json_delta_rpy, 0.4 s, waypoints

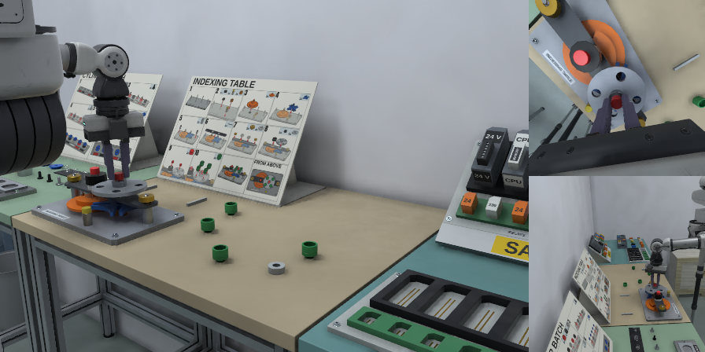R 586 295 103, 0 0 -100, 93 -37 0, 19. Base. Camera -24 -594 368, 75 61 -26, 63 -78 -2

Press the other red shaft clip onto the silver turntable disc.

{"arm": {"position": {"x": 0.0, "y": 0.0, "z": -10.0}, "rotation": {"roll": 0.0, "pitch": -0.2, "yaw": -0.1}, "grip": 0.09}, "base": {"forward": -0.5, "left": -0.2, "turn_left": 0.0}}
